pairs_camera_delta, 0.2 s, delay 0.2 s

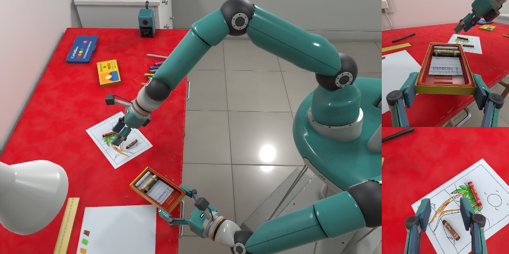R -240 26 992, -63 59 50, -13 -72 68, 47. L -52 206 853, -79 -34 52, 60 -61 52, 78. Camera 843, 0 -64 -76

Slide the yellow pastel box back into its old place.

R: position x=+39 y=+38 z=-53 rotation rx=+0.8 ry=+14.0 rz=+10.0 grip=+26 | L: position x=+0 y=+0 z=+0 grip=-6
